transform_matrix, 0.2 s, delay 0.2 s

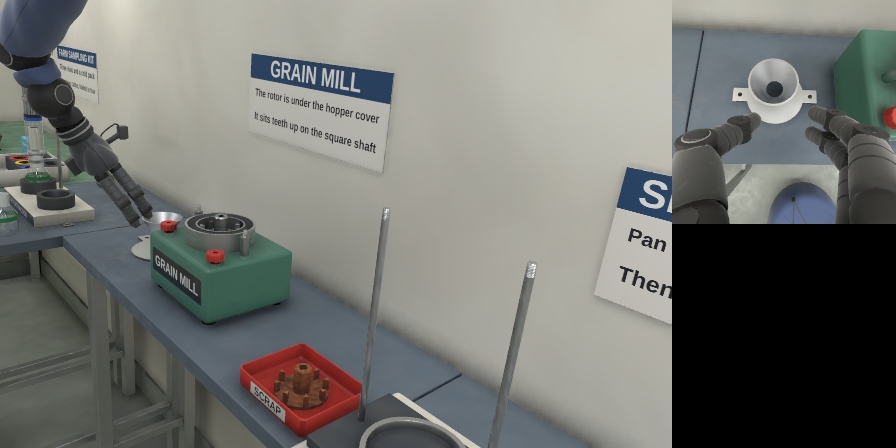R 679 222 116, 51 -1 -86, 0 -100 1, 60, tips 0 -42 176, 15 40 178, -15 40 178. Base. Camera 280 -866 482, 63 71 -31, 76 -64 9
matrix: 0.859 -0.002 0.512 0.679 0.003 -1.000 -0.009 0.222 0.512 0.009 -0.859 0.116; gripper: 0.060; thumb: 0.000 -0.042 0.176; index: 0.015 0.040 0.178; middle: -0.015 0.040 0.178
base: 0.000 0.000 0.000

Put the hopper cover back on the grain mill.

matrix: 0.816 0.040 0.576 0.689 0.031 -0.999 0.024 0.242 0.577 -0.002 -0.817 0.052; index: 0.015 0.041 0.178; middle: -0.015 0.041 0.178
